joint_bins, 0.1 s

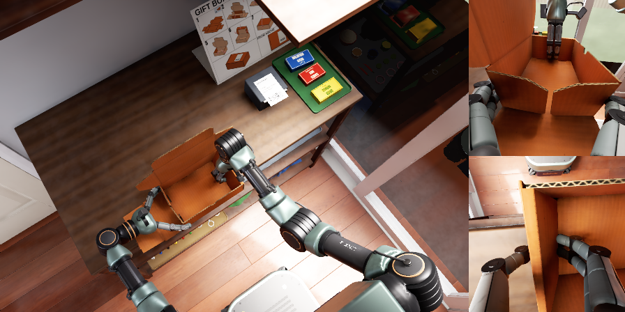R joints 41 -14 66 -7 -109 -82, 598 -104 886, -3 7 -100, 1 100 7, 29, tips 0 -23 144, 12 23 146, -12 23 146. L joints 37 9 46 80 -91 -6, 606 105 898, 5 -96 -29, -100 -6 2, 126, tips 0 89 136, 12 -79 142, -12 -79 143. Torso joints 719. Base. Camera 278 94 2089, 28 -20 -94, -56 -83 1

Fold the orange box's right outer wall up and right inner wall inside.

128 128 128 128 128 128 21 128 130 128 128 127 128 128 127 128 128 128 128 128 128 128 255 128 128 128 128 128 128 128 128 128 128 128 128 128
